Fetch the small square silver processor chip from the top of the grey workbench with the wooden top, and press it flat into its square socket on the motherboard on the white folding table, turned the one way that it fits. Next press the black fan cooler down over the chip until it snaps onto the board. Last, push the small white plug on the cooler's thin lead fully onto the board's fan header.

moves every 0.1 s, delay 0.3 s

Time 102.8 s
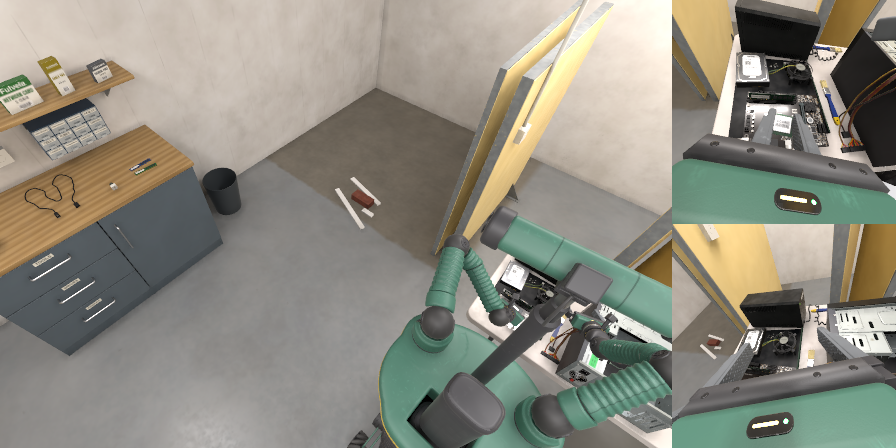C550 R750825421533550580591505459110e713724328 L699851429562563547560500420028e616767449

R513508525496511499500e437517573 L492514494501494500500
R511505524496509499500e445523557 L494516495500496500500
R506499515498506498500e467515531 L497511496
Re487507512 L498506497
hold
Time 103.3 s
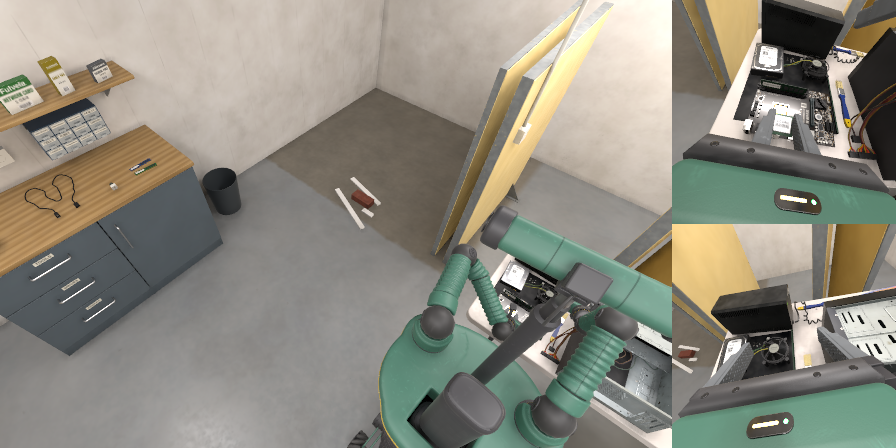C550 R757834434545557568583502444110e693728361 L695858425553563557573500431028e625777446

hold
hold
R500499500
hold
hold
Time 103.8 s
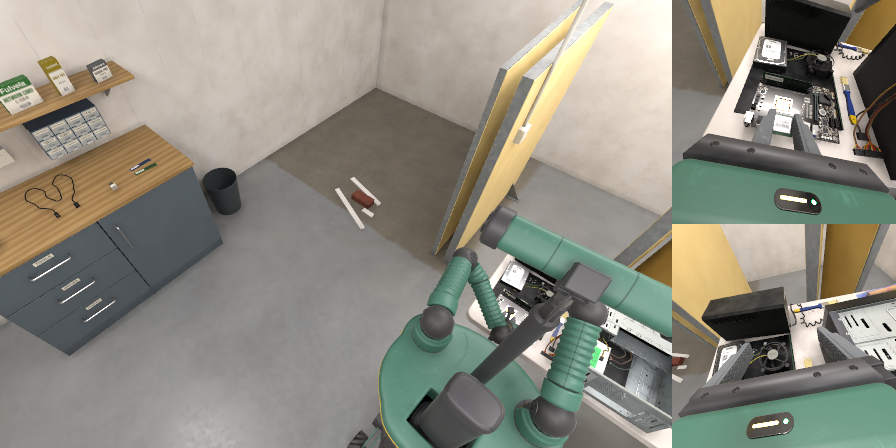C550 R758834438550558565580500439110e684732368 L694861424552563557574500433028e626780445

hold
hold
R499498499 L500499499
R499497498 L501499498
hold
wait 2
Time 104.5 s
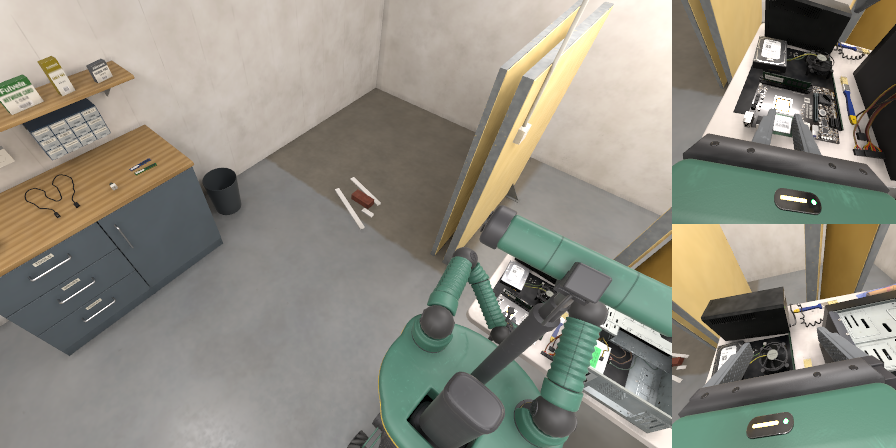C550 R758834438550558565579500439110e684732368 L694862424552563557574500433028e626780445

L505502505
L510505512
L515508517
L518510520
L519511521
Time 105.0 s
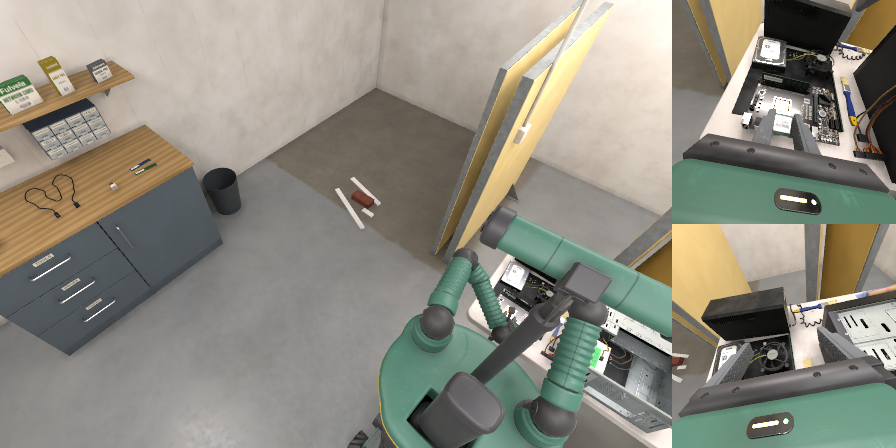C550 R758834438550557565579500439110e684732368 L696862426552563558574500433028e626780444

L517511520499500500500
L514513516
L510514512
L507514508
L505513505
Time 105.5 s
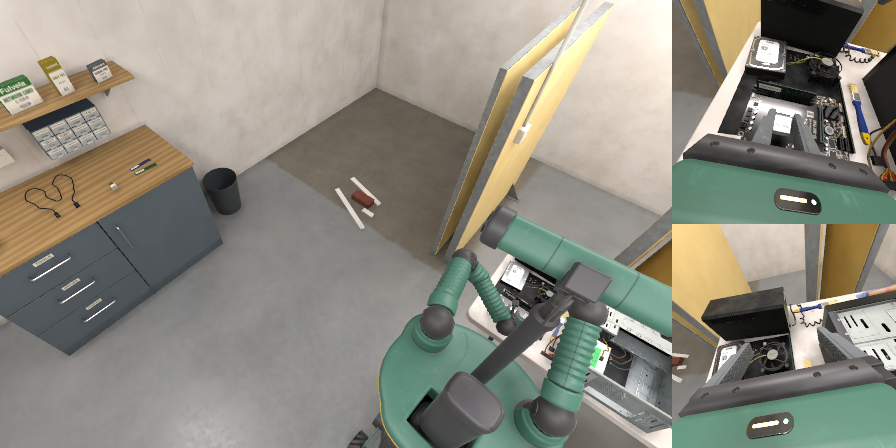C550 R758834438550558565579500439110e684732368 L706869437552563557574500433028e626781445

L502510502
L500506500
L500505499
L500504499
L500505499
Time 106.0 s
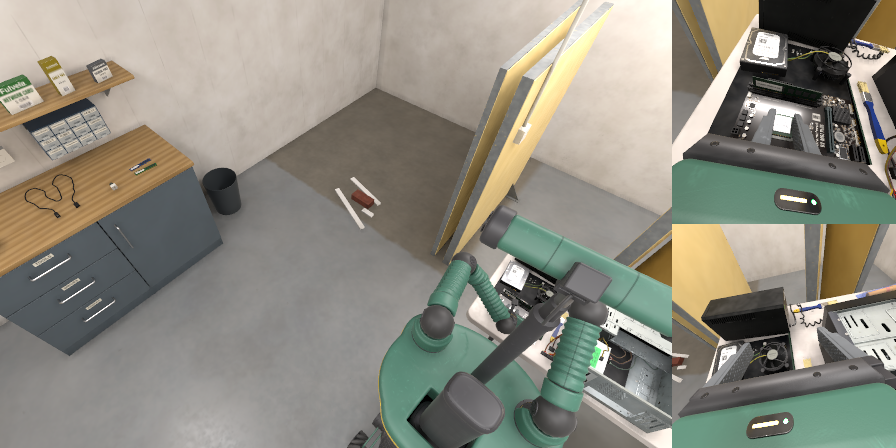C550 R758834438550558565579500439110e684732368 L709876440552563557574500433028e627786444

L500507499
L500509499
R501500500 L500511499
L500509499
L500507499
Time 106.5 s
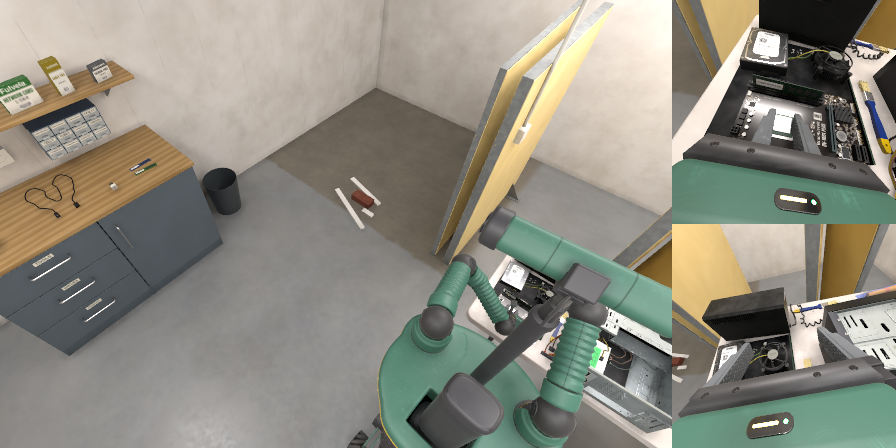C550 R758833437550557565579500439110e684732368 L709877440553562558574500433029e627788443

L500504499
L500501499
L500499499
hold
hold
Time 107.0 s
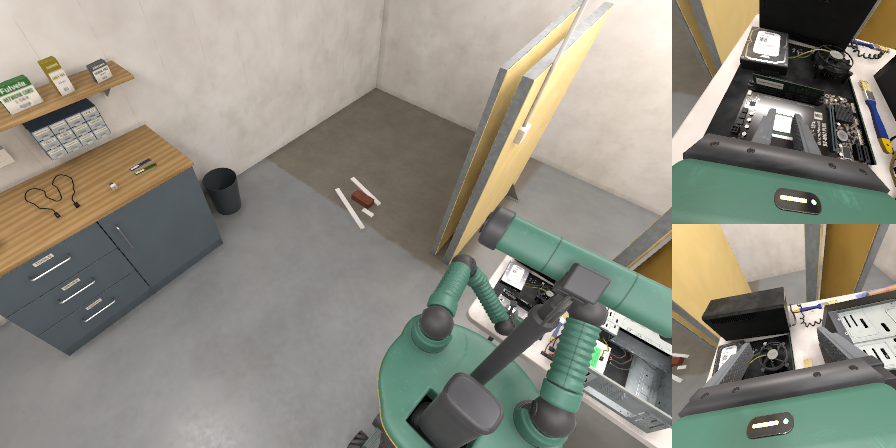C550 R758834438550557565579500439110e684732368 L709878440553562558574500433029e627788443

L500497499
L500496499
hold
hold
hold
hold
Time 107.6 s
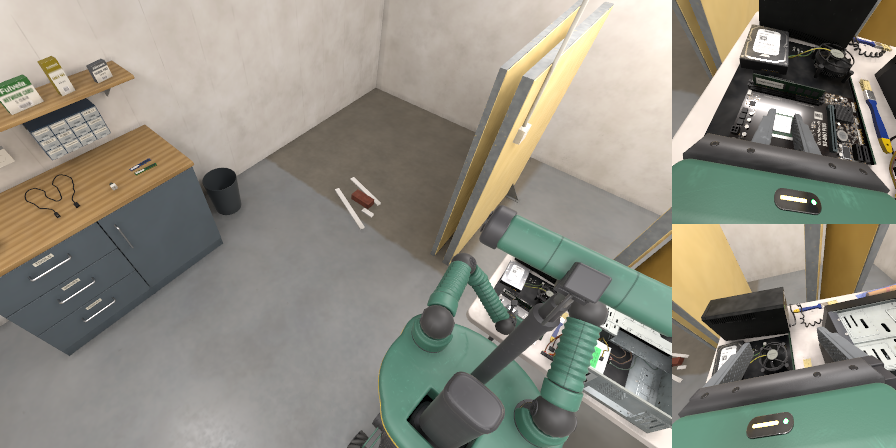C550 R759834438550558565579500439110e684732368 L709878440552564557574500433029e627787443

hold
L500498499
L500499499500500500513
L499499498
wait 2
L499498500
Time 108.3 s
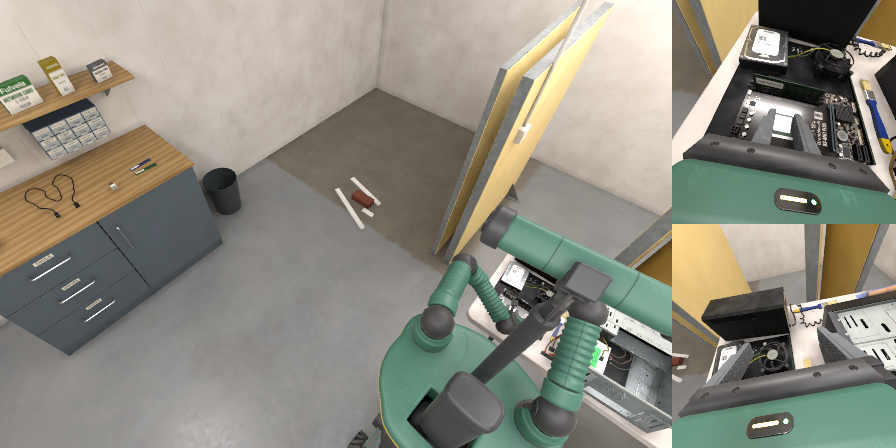C550 R759834438550558565579500439110e684731368 L709878441552564557574500433031e627787443

L498492498
L496485497
L493478496
L491474498501501499504
R498501500 L489474504502507496500
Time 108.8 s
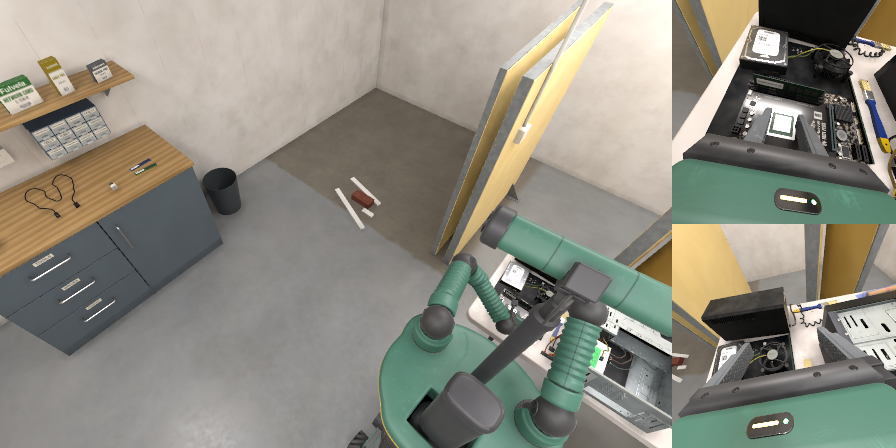C550 R759834438550558565579500439110e684732368 L709877440552564557574500433042e627786443

R498504501 L486475510504513493504
R496507503e495510509 L483476514504516492500
R495510504e490514514 L481477515504517492504
R494514505e486519517 L481477515504517492500
R495510503e490516513 L482479513504516492500
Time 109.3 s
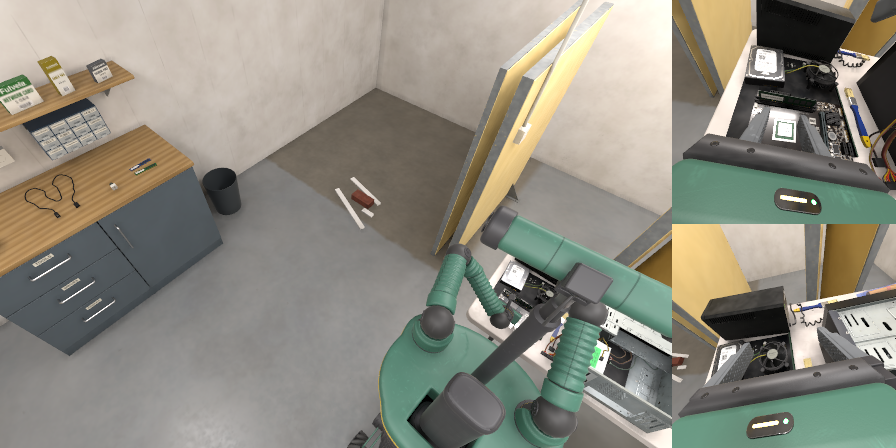C550 R758835438550558565579500439110e684732369 L704864441560559553567498426048e618777449

R498503501e495508506 L488487507503510495500
Re500503502 L495494502
R501499498
hold
hold
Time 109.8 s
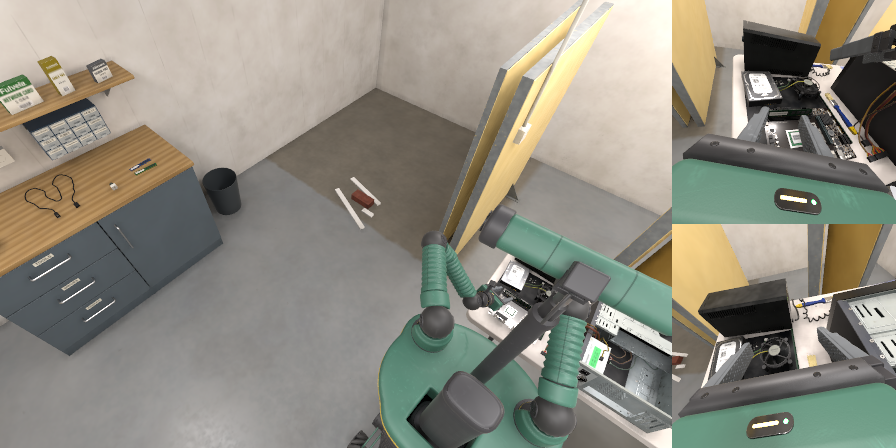C550 R756840440550558565580500439110e679739375 L695854448580547538544497410052e595768455

hold
R497501500497496502500 L496494502501503498500
R496505500493493504500 L493489505502507496504
R495508500490491506500 L489484508502510494500
R493510500489489507500 L486482509503512494504
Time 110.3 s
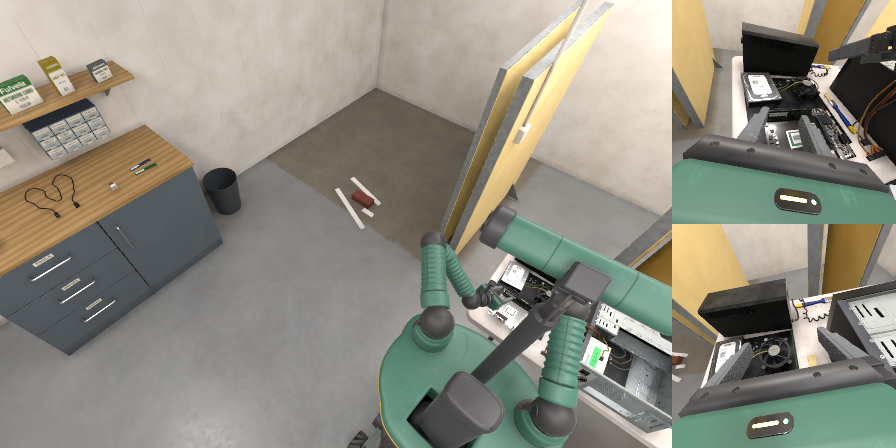C550 R756840440550558565579500439110e679739375 L695854448580547538544497410052e595768455

R494509500489489506500 L486483509503512494500
R492512498489490507500 L488485507503511495500e463500496
R496506499492492505500 L490488506502509496500e470504495
R503497500e526503479 L494492503502505497500e482503497
Re500501501
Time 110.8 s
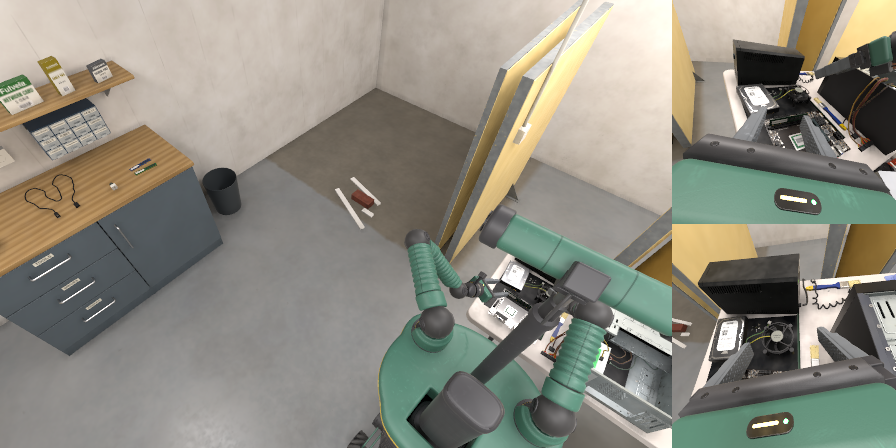C550 R753845441533572561588498453110e692736367 L689847453589538525528497404058e577765455

R497499498500499500500e488500512
Re486501513
R496502500498497501500e491504511 L498496500500502499500
R496505500495494503500e497508508 L496493501501504498500
R497508499493494504500e495512511 L495492502501505498500
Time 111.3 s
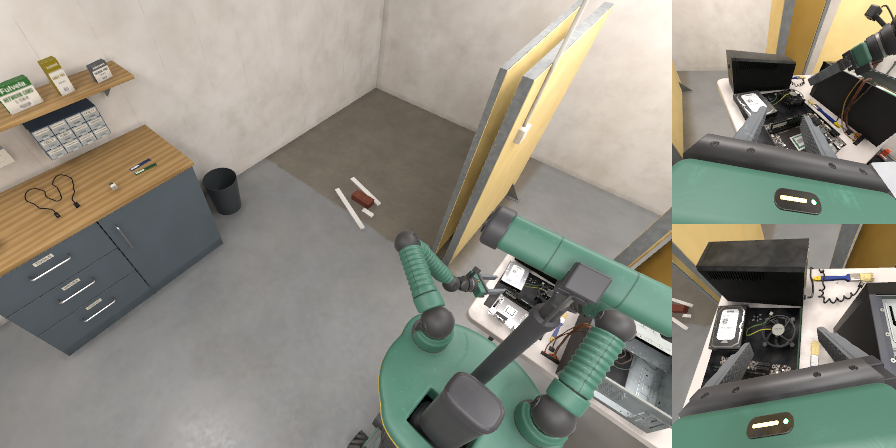C550 R753847441526578557592499460110e702736360 L686844454592533518520499402058e569766453

R496510499495496503500e495512511 L496494502501504498500
R496512502500500500500e508510500
R494520498503504498500e529511483 L499498499
R495519497504506497500e547517465
R499508503507507496500e550524459
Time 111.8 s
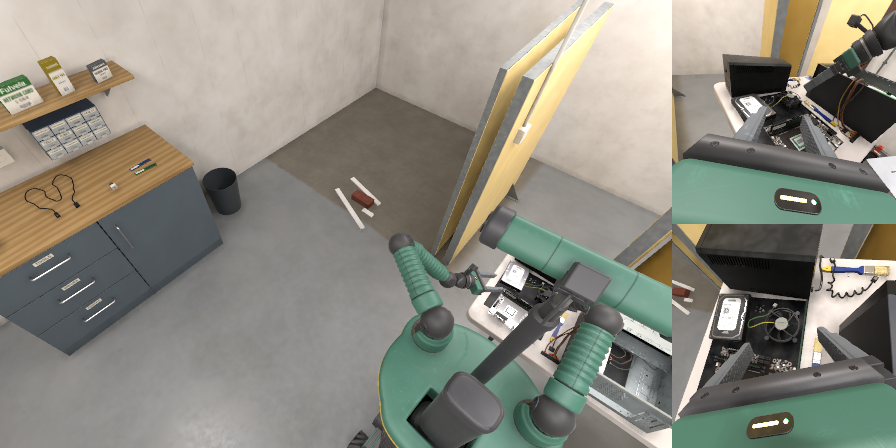C550 R752850442519583553594500467110e698740365 L684842456594531513514500401058e563768452

R502499508510507495500e541530464
R499504509512507495500e534540470
R497511508513509494500e529553476
R497512508513511494500
R498510506513510494500
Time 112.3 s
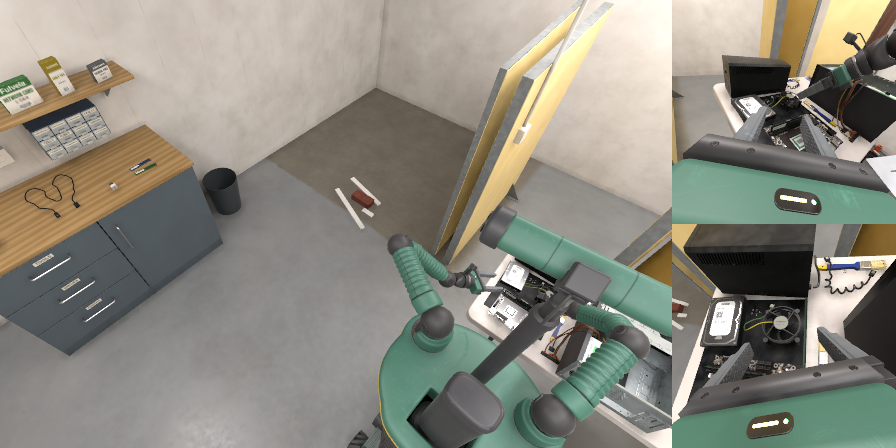C550 R750857444529576558590498457110e718749350 L684842456594530513514500401058e562768452

R497508504510507495500
R497506503506504497500
R498504501503502498500
R498503500
L500498499
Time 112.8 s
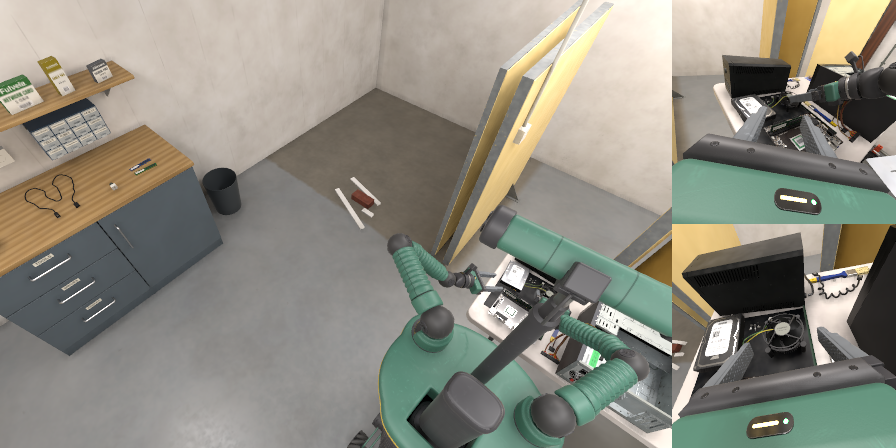C550 R750863447546560565582500442110e727772343 L684842456594530513514500401058e562768452

hold
hold
R502504503
R506509507
R509514510500501501500
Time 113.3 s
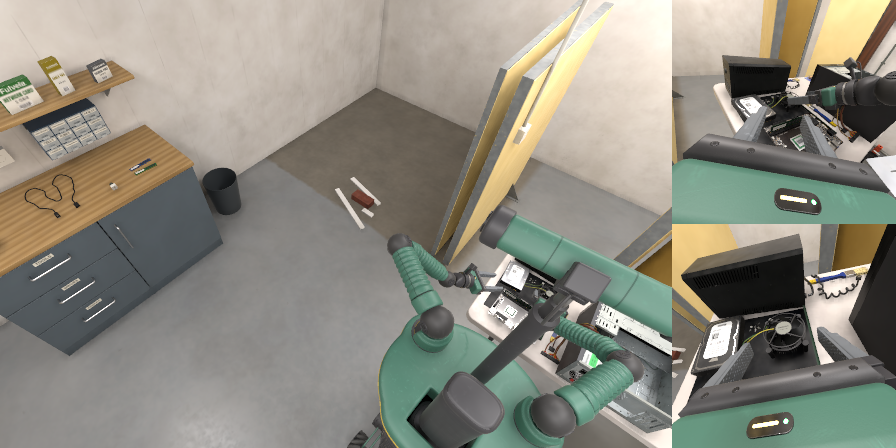C550 R749865448549557566581500441110e727776343 L684842456594530513514500401058e562768452

R511515512
R510513513
R510509512
R509505511
R508502509
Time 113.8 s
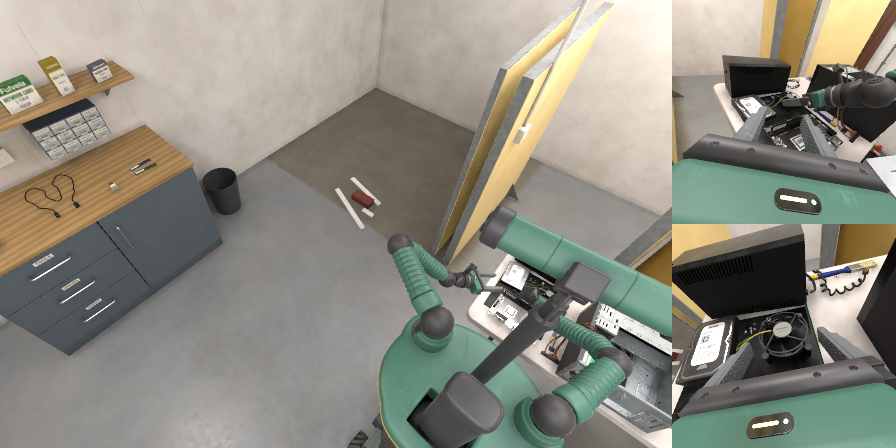C550 R753872454549558566580501440110e724782347 L684842456594530513514500401058e562768452

R506500507
R503500504
R502499502
hold
hold
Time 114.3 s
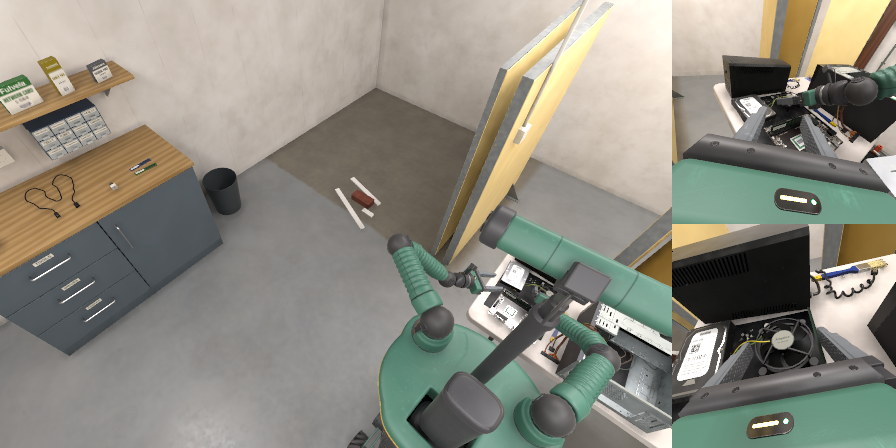C550 R757874459549558566580500440110e720786352 L684842456594530513514500401058e562768452

hold
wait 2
R500499498500500500460
R500499498500500500460
R500499499500500500460
R500498499500500500460
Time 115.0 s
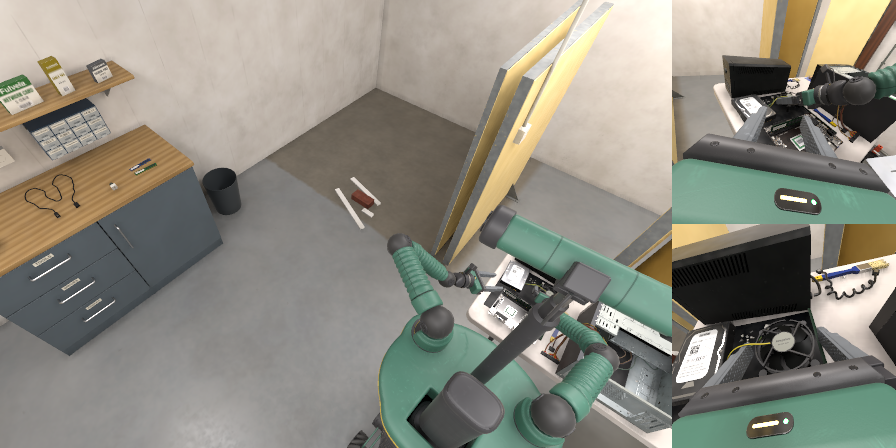C550 R758874460549558566580500440110e720787353 L684842456594530513514500401058e562768452

R499498499500500500490
R499498499500500500490
R500498499500500500490
hold
hold
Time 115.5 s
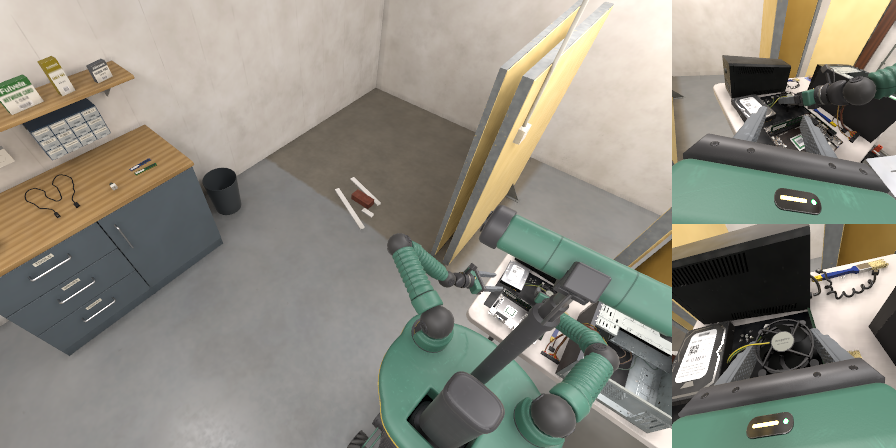C550 R758875460549558565580500440088e720787353 L684842456594530513514500401058e562768452

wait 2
R500491499
R500482499
R500471498 L501499499
R500463498 L504500499
R500457498 L510503499
R500455499 L515506500
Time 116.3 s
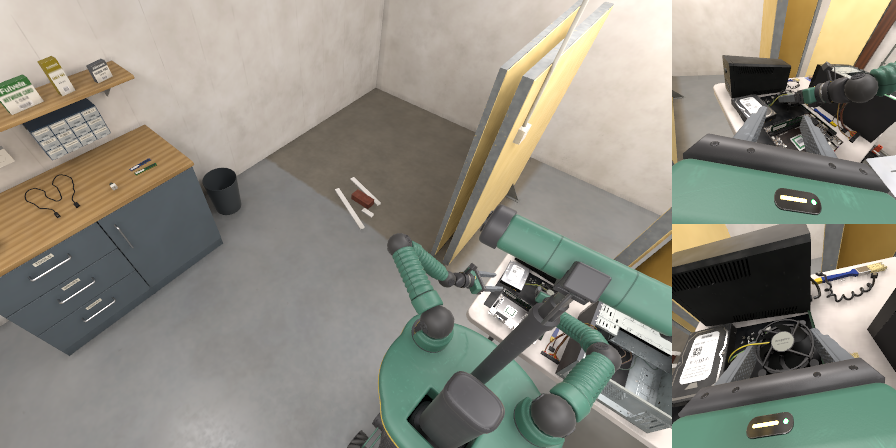C550 R758872460549558565580500440088e720784353 L684842456594530513514500401058e562768452

R501454499 L511504500
R500454499
R497455499 L499498499
R495459498
R490467496
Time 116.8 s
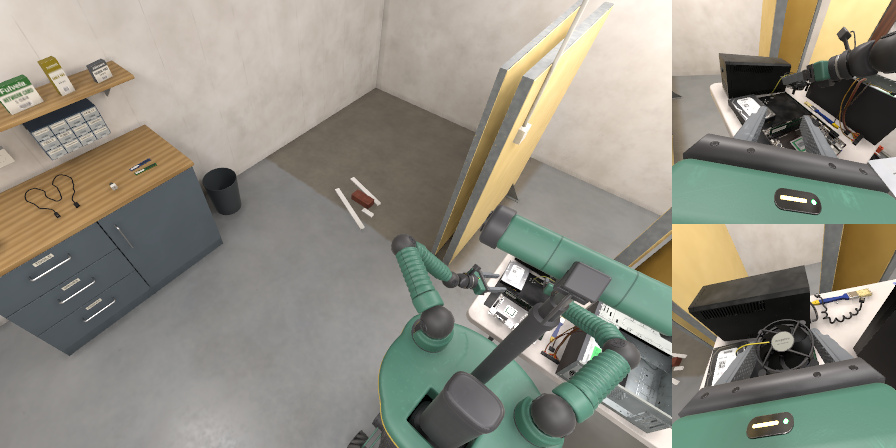C550 R758851459549558565580500440088e723767350 L689845457594530513514499401058e567771453

R485475493501501500500e495478497
R478484491
R472490489500502500500
R468494489500502500500
R467496489500502500500
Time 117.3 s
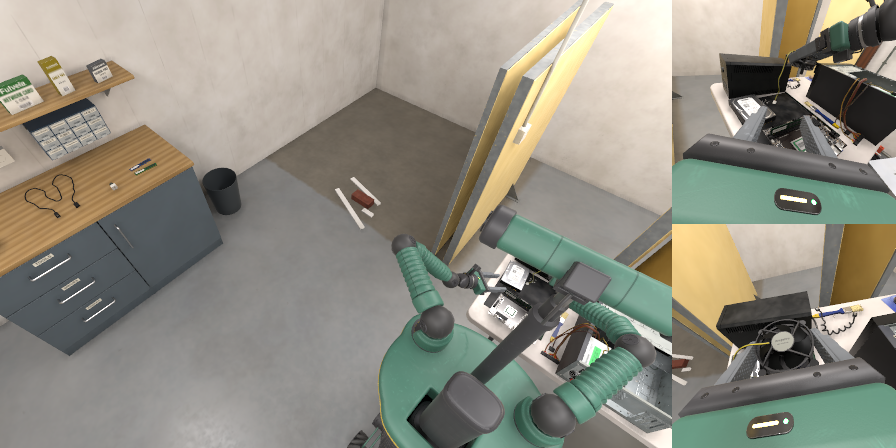C550 R754833458549558565580501440088e721751347 L689845457594530513514500401058e567771453

R467496488500502500500
R467496488500502500500
R468496488500502500500
R468496488500502501500
R470496489500502501500
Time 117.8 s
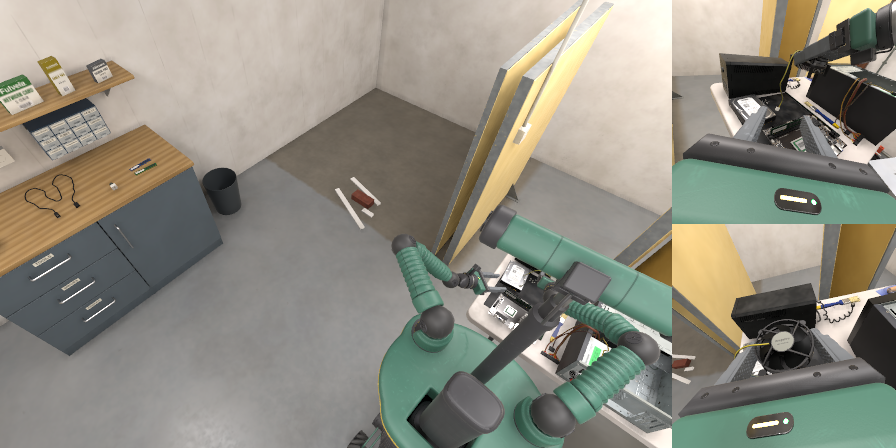C550 R738830453551558564578500437088e719745347 L689845457594530513514500401058e567771453

R473497490500502500500
R479497492501502500500
R485497494
R489498495500501500500
R491498495
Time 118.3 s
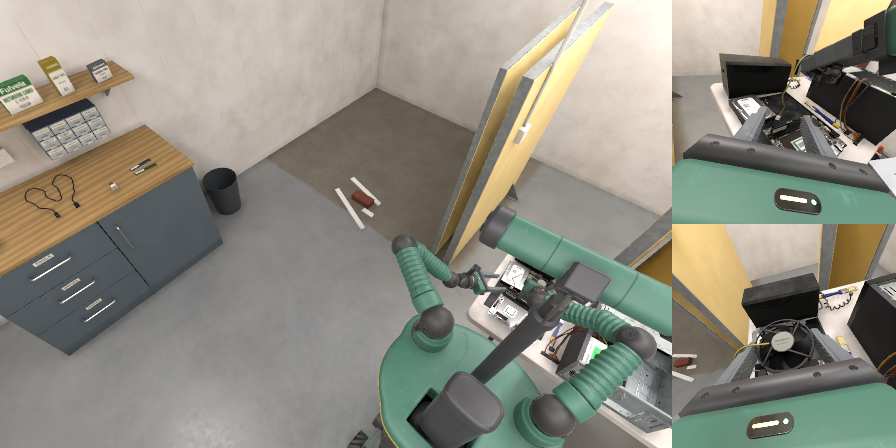C550 R723829447553558562576501435088e715742349 L689845457594530513514500401058e567771453

R494498497
hold
hold
hold
hold
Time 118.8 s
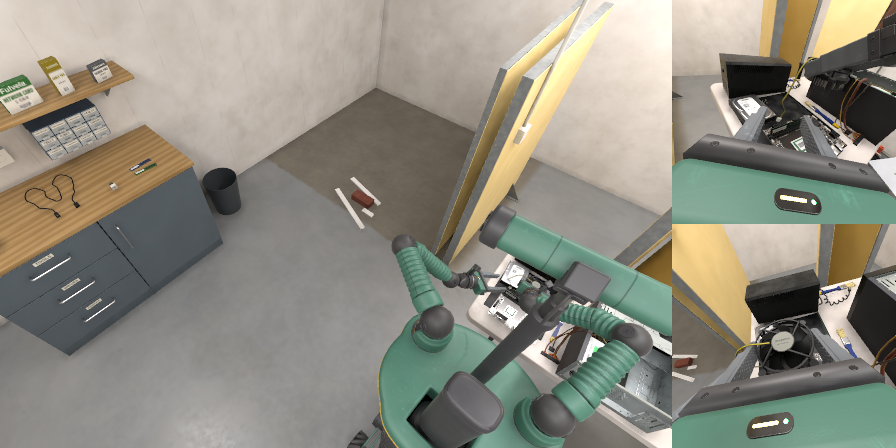C550 R716829445554558561574501433088e714742351 L689845457594530513514500401058e567771453

hold
hold
hold
hold
hold
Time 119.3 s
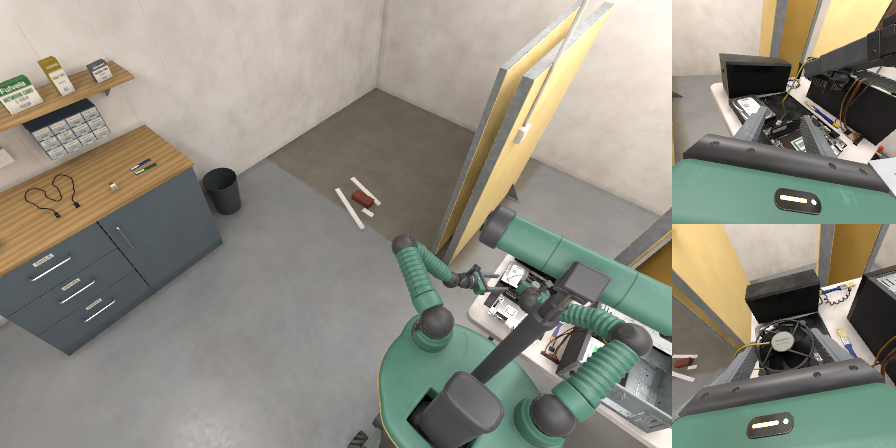C550 R716829445554558561574501433088e714742351 L689845457594530513514500401058e567771453

hold
hold
hold
hold
L508500500500503498494
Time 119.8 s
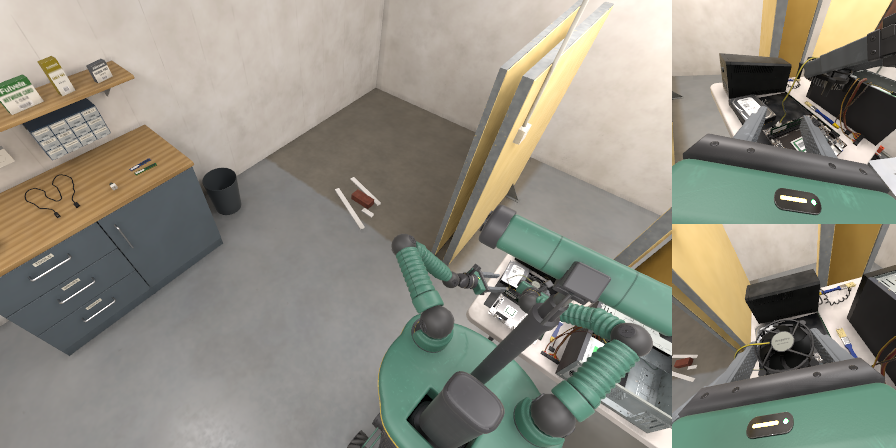C550 R716829445554558561574501433088e714742351 L689845457594530513514500401058e567771453

L515502502501506495500
L519505502501505495494
L520505502501503497500
L522504500500502499494
L520503500
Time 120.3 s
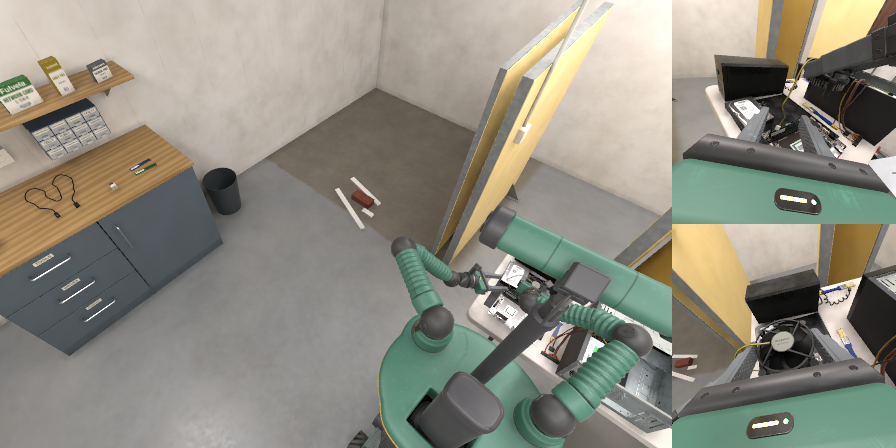C550 R716829445554558561574501433088e714742351 L691845457595528510511499401052e567777453

L512501499500500500494
hold
L500498499501499500494
hold
L500498498500500500494
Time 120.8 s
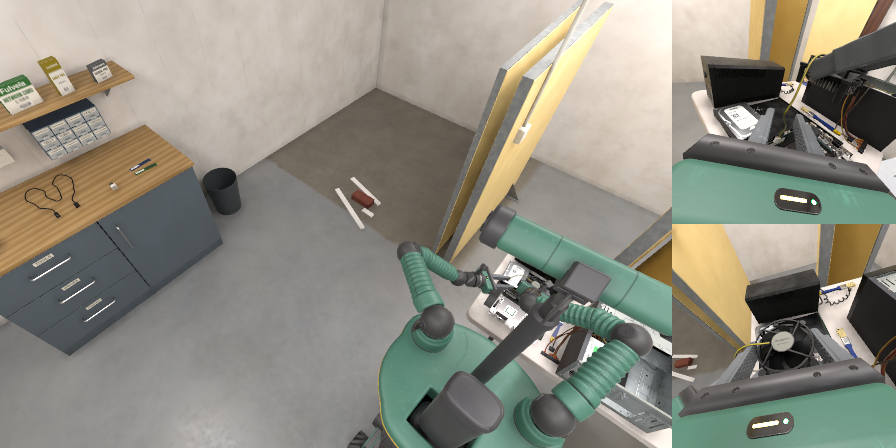C550 R716829445554558561574501433088e714742351 L702848458597525506506500400034e574783454

hold
L500498499500500500494
hold
L499498498500500500494
hold
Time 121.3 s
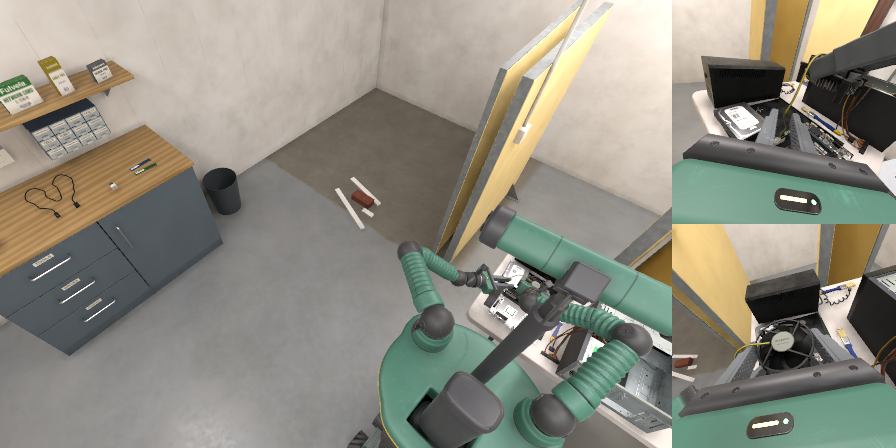C550 R716829445554558561574501433088e714742351 L702848458597525506506500400022e574783454

L500498498501500500497
hold
L500498499500500500497
hold
hold
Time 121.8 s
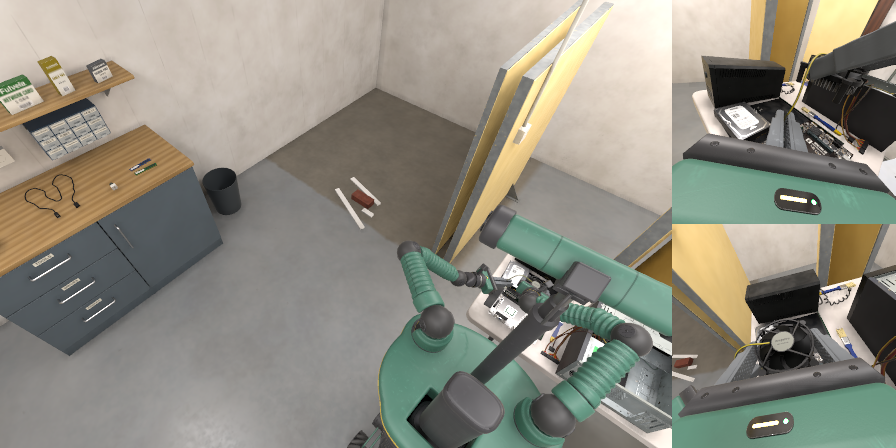C550 R716829445554558561574501433088e714742351 L702848458597525506506500400005e574783454

L500498498
hold
L500498498500500500504
hold
hold
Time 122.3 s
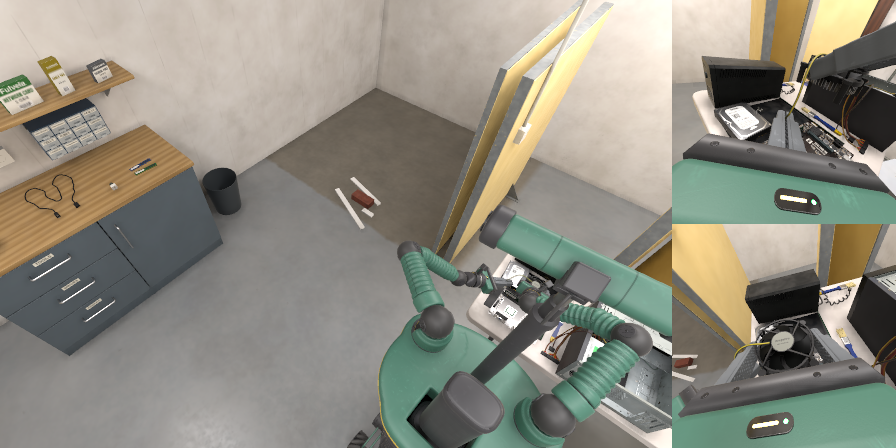C550 R716829445554558561574501433088e714742351 L702848459597525506506500400001e574783454

hold
hold
Le493513497
Le481531491
Le475543485
L499498499e478545482
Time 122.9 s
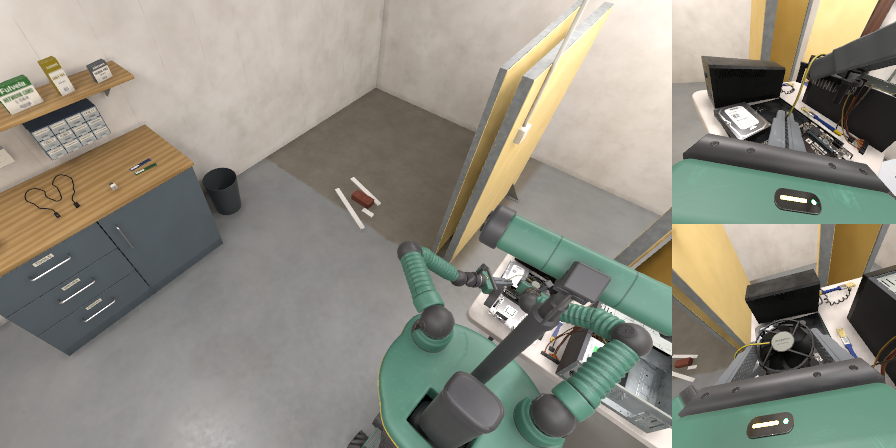C550 R716829445554558561574501433088e714742351 L702848458597525506506500400002e574783454

Le485538483
Le491527487
hold
Le498511494
hold
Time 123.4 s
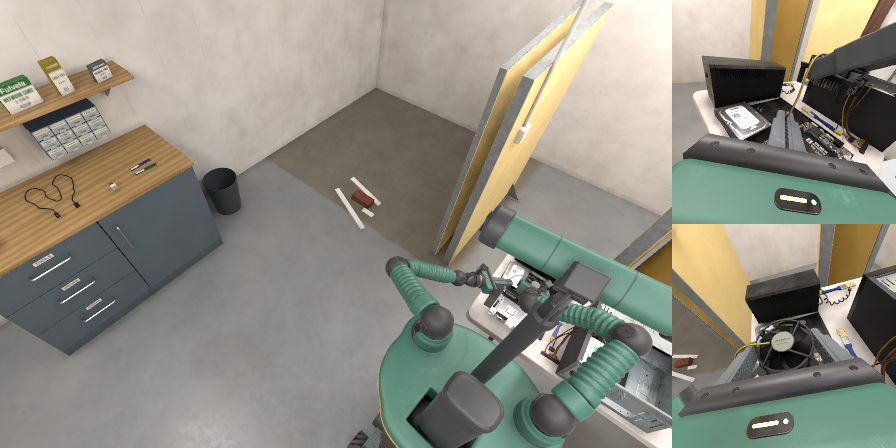C550 R716829445554558561574501433088e714742351 L702848459597525506507500400002e564801447

hold
hold
Le501506498
hold
R499499497 L499498498500502499500
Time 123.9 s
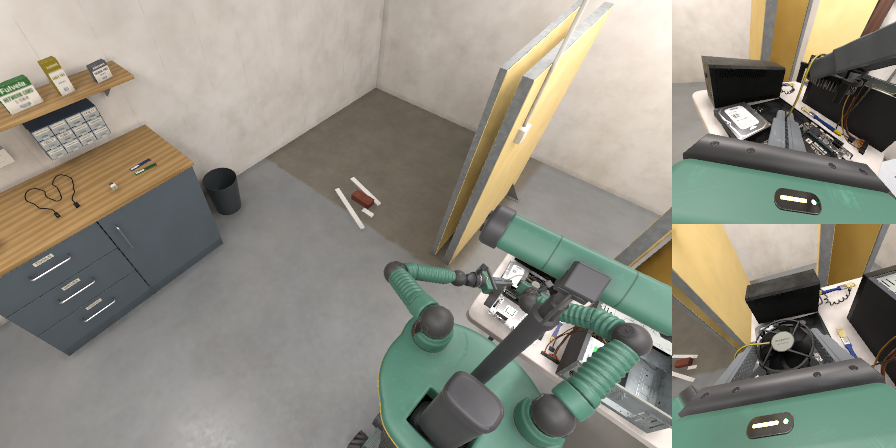C550 R716829445554558561574501433088e714742351 L702848458597525506506500400002e562806445

R498502496 L497500496499505499500
R498506495 L495502495498509499500e500503498
R498508495 L493503493497513499500e503501501
R498509495 L492503492497516498500
R498511495 L490505492496517498500
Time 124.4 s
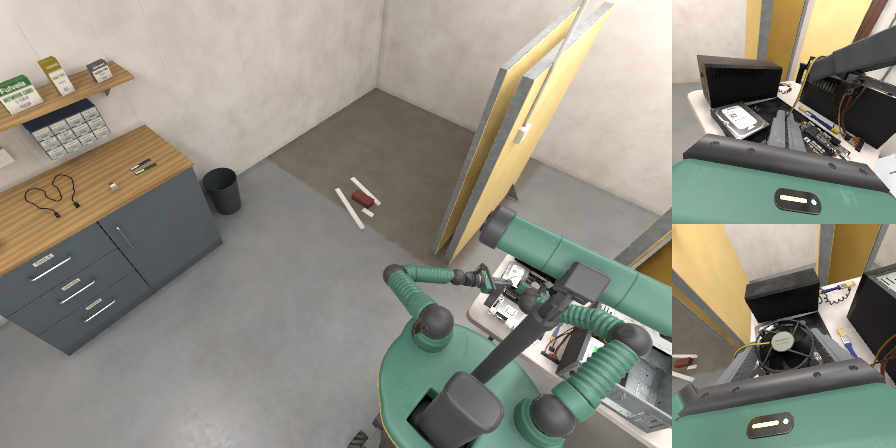C550 R716830444554558561574501433088e714742351 L701849458597524501502498400002e562809443

R497513495 L490505492496517498500
R497517495 L490504491496517499500
R496521495 L490504491496517499500
R496524496 L489504491496517499500
R495527496 L489504491496517498500
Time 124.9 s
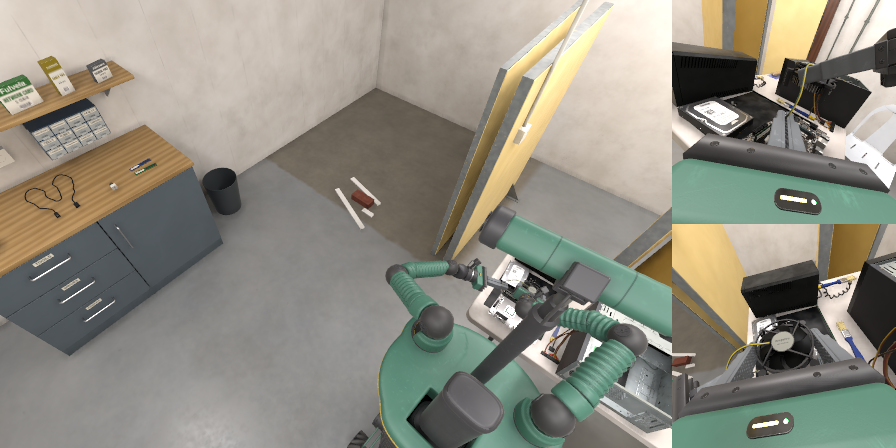C550 R714837443554558561574501433088e715747353 L697852454594519472473492404002e565811443

R494528496 L489504492496517498500
R495528496 L489504492496517498500
R495528496 L489504492496517498500
R495527496 L490503492497516498500
R496525496 L491502492497514499500
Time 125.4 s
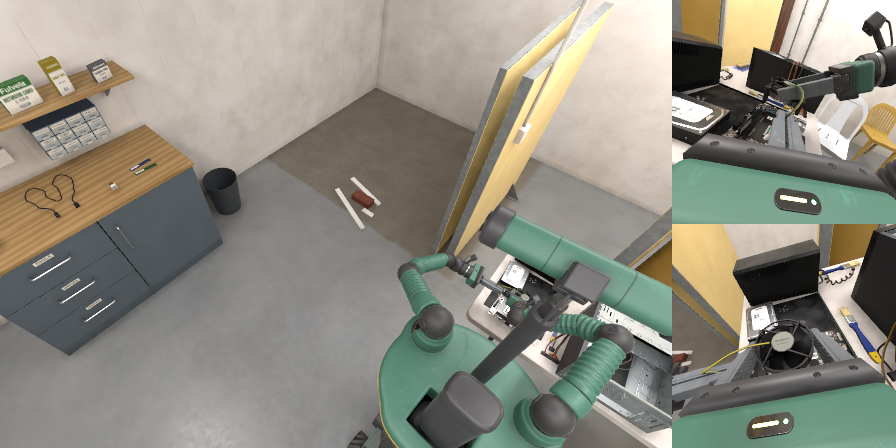C550 R712852441554558561574501433088e715758358 L691855451581514443445487418002e577811446

R496522496 L493501494498510499500
R497518495
R497515496
R497511497
R498507497
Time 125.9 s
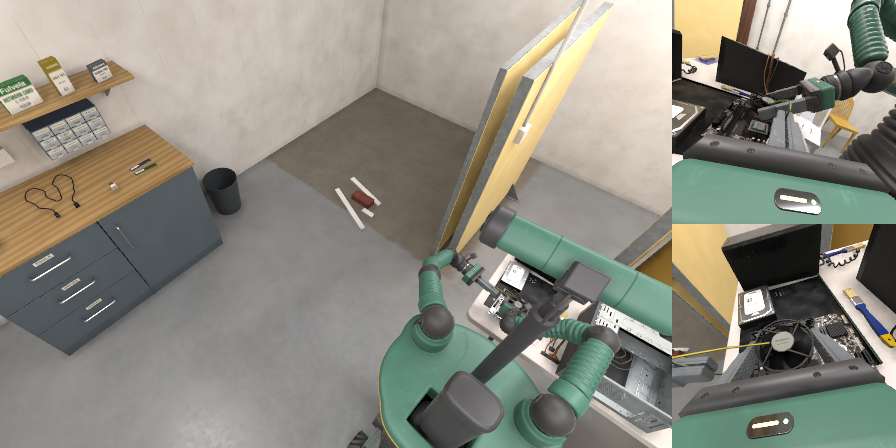C550 R710866440554558561574501433088e714770361 L686857449566508426427484433002e599812445

hold
R500499499 L500498497
R500498499
hold
hold
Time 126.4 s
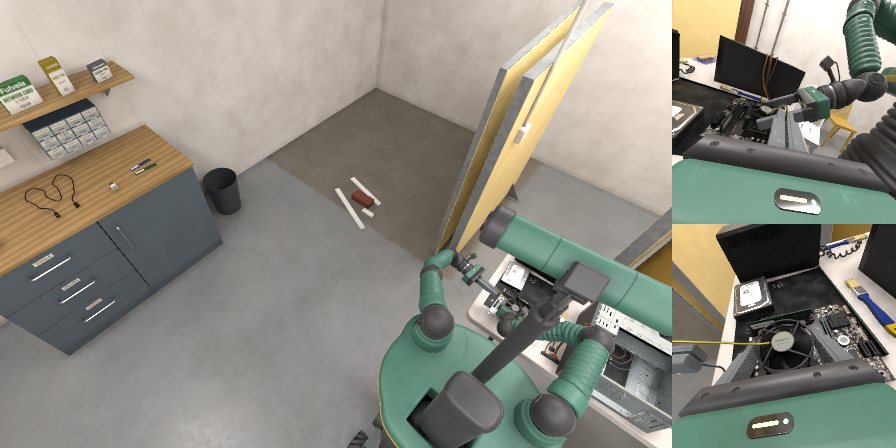C550 R709871439554558561574501433088e713775362 L686857448566508425427484433002e601812444

hold
hold
L500497497
hold
hold
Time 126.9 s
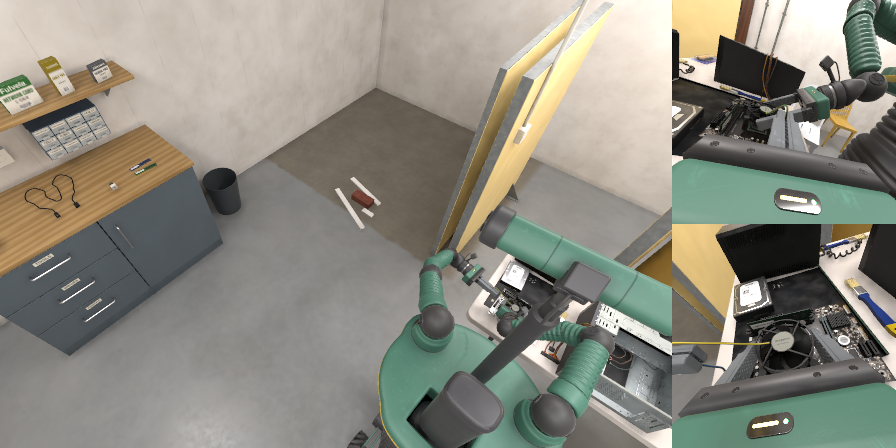C550 R709871439554558561574501433088e713775362 L686857448566508425427484433002e600812445

hold
hold
R500499502 L499498498
R500500505
R500501504500501499500
R500502501
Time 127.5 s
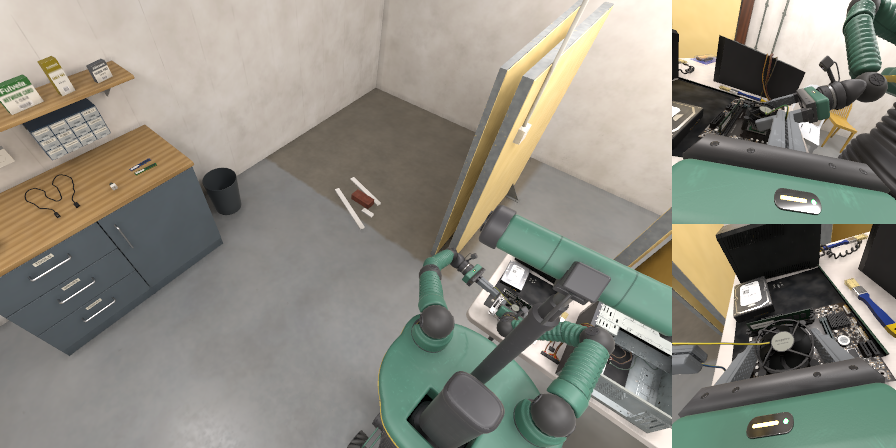C550 R709871439554558561574501433088e713775362 L686857448566508425427484433002e600812445

R499503499
R499504498
R500504499
R500506498
R500509499
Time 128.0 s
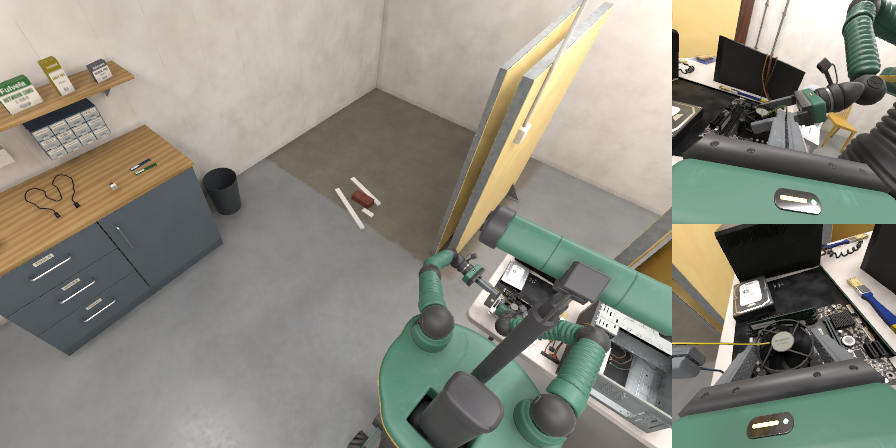C550 R709873441555558560574500432088e712777364 L686857448566508425427484433002e600812445

R500511498
R500510498
R500508499
R500505499
R500501499
